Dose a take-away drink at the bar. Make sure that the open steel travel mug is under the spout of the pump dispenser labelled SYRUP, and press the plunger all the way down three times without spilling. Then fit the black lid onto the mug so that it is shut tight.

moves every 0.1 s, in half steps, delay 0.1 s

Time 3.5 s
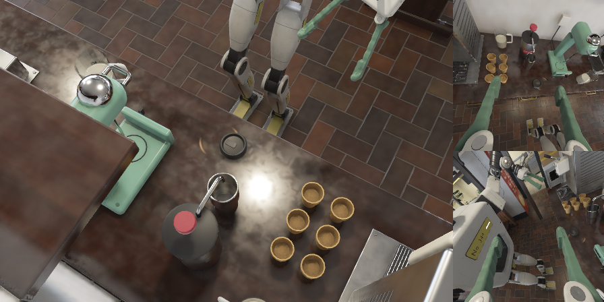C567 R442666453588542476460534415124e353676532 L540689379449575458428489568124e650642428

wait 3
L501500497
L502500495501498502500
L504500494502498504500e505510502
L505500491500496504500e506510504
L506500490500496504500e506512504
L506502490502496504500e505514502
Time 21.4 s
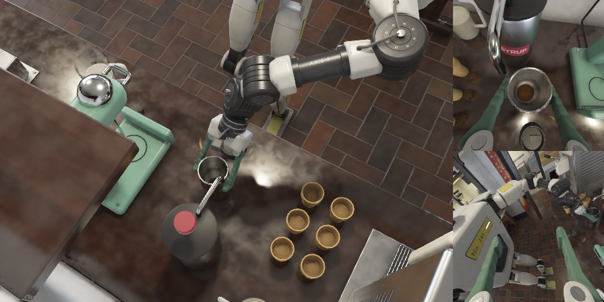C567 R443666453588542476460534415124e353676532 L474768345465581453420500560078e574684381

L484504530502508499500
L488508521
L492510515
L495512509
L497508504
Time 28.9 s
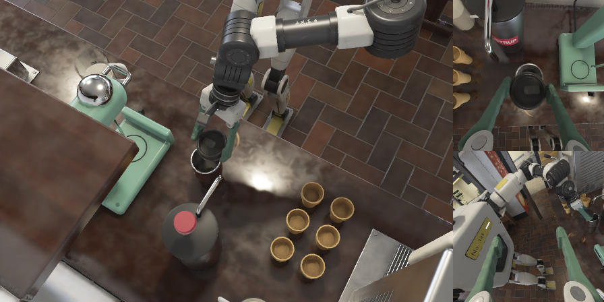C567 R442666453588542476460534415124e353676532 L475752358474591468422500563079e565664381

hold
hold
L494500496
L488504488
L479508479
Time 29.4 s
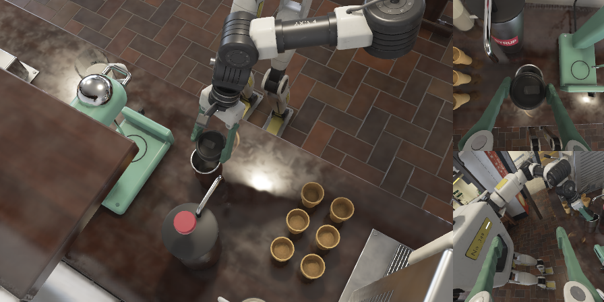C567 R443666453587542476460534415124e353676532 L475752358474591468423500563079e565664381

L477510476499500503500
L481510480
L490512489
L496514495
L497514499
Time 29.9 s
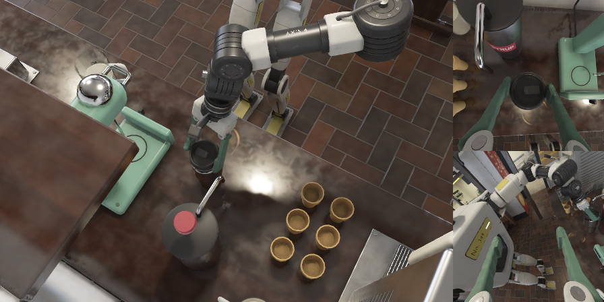C567 R442666453587542476460534415124e353676532 L470755353473591468423500563079e561666381

L496508497
L496504493
L497502495494500505500
L500504500486500512500
L502504504485500514500
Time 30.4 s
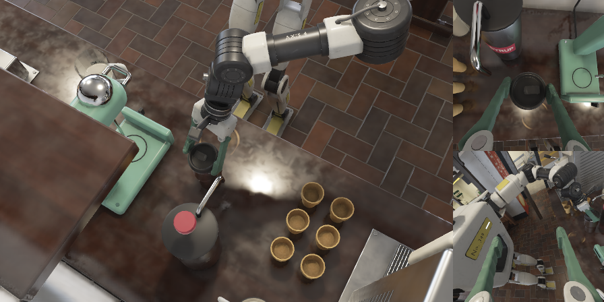C567 R442666453588542476460534415124e353676532 L469757352471589465423500563079e561668381

L502502504489500510500
L502504504494500505500
L502506504
hold
hold
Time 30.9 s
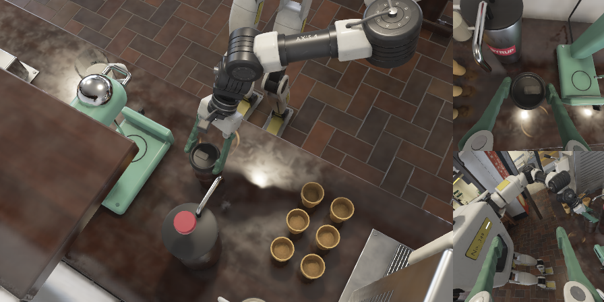C567 R442666453588542476460534415124e353676532 L470758353466584458422500563079e567671380

hold
L500506500
L500512500
L499518503
L499522503
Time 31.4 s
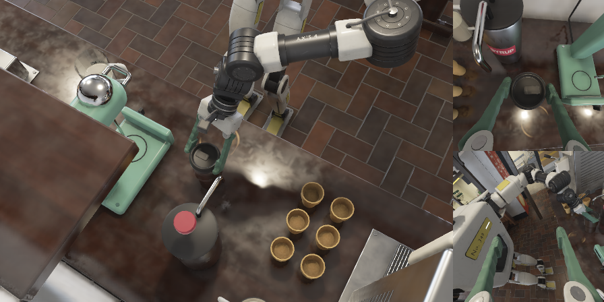C567 R443666454587542476460534415124e353676532 L470758353466584458422500563079e567671380

L498522501
hold
L499514503
L499506503
L498498501
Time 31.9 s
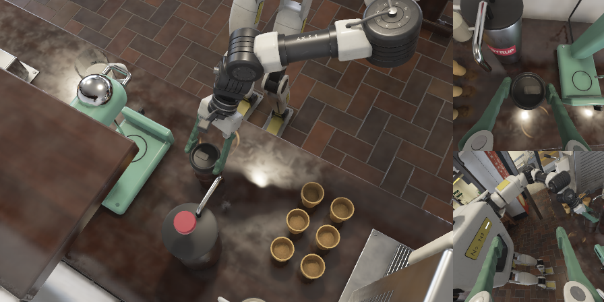C567 R443666453588542476460534415124e353676532 L470758353466584457422501563079e567671380

L499492503
L501490502
hold
hold
hold
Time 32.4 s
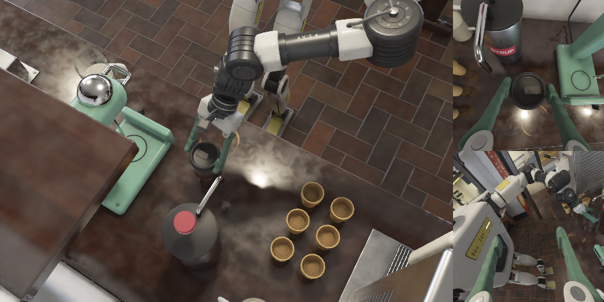C567 R443666453587542476460534415124e353676532 L470757353466584458423500563079e567671380

hold
hold
L498502501
L501504502
L501506502
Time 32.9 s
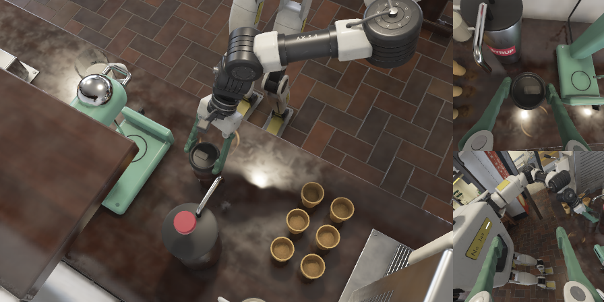C567 R443666453587542476460534415124e353676532 L470758353466584458423500563079e567671380

L500506500500500500533
hold
hold
hold
hold
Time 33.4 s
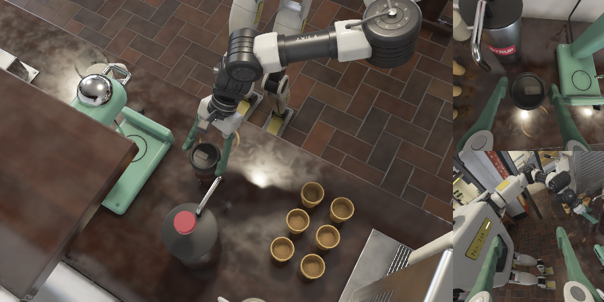C567 R442666453588542476460534415124e353676532 L470759353466584458423500563101e567671380

hold
hold
L502492504
L504480505e504482500
L509462509e509470500
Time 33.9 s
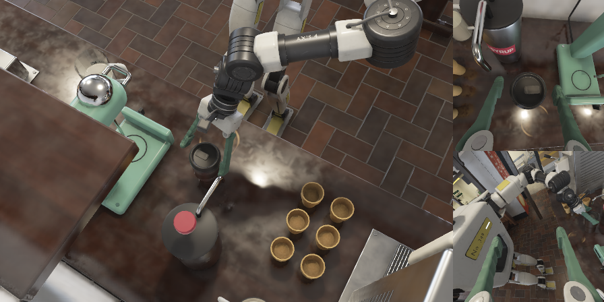C567 R442666453588542476460534415124e353676532 L470757353466584458423500563112e567671380

L514448515500500500512
L521434525
L527426533
L529434532
L525446528
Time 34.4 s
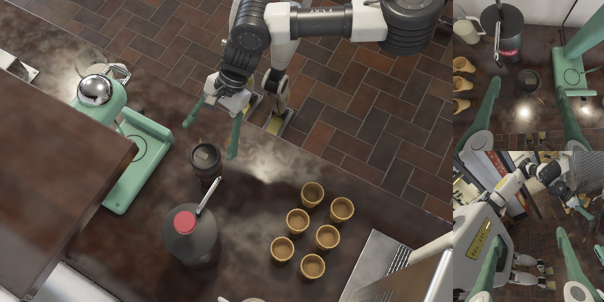C567 R443666453588542476460534415124e353676532 L476741360465584458423500563124e572662381

L517464521
L508478512
L504492505
hold
hold
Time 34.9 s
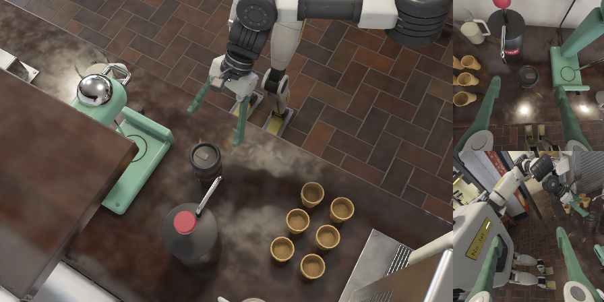C567 R442666453588542476460534415124e353676532 L479734363465584458423500563124e575656382

hold
hold
hold
hold
hold
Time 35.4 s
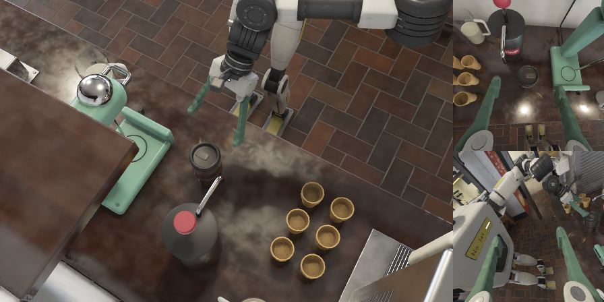C567 R442666453588542476460534415124e353676532 L479734363466584458423500563124e575656382

hold
hold
hold
hold
hold
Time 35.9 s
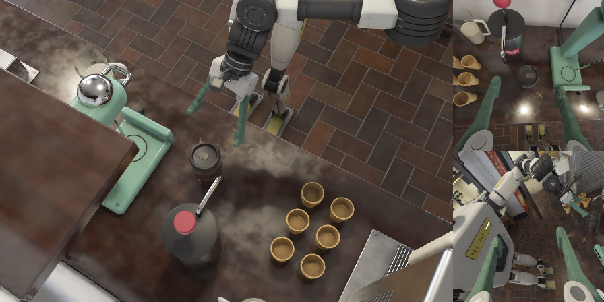C567 R443666453588542476460534415124e353676532 L479734363466584458423500563124e575656382

hold
hold
hold
hold
hold
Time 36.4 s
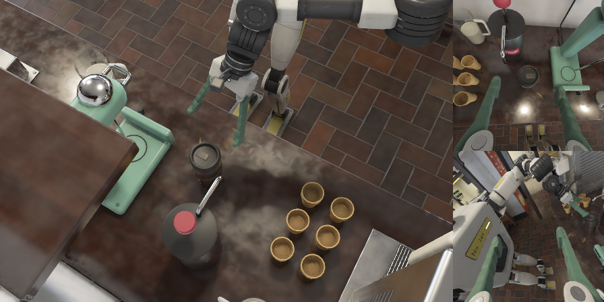C567 R443666453588542476460534415124e353676532 L479734363466584458423500563124e575656382

done
